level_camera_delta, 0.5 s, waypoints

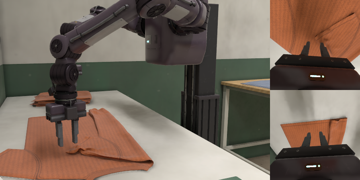R -316 209 1261, 0 100 0, 94 0 34, 30. L -209 287 769, 0 100 0, 80 0 60, 36. Base. Camera 341, 0 16 99, 100 0 0

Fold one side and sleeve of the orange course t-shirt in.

R500500500 L496522504500524500500
